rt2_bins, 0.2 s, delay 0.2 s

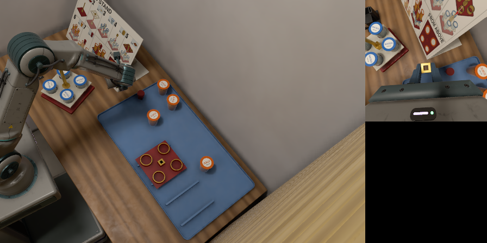R 563 182 153, 8 49 -87, 99 -15 1, 23. Base. Camera 262 -564 1330, 33 34 -88, 84 -52 12

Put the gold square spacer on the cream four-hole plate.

0 100 150 145 128 127 153 254 128 128 128
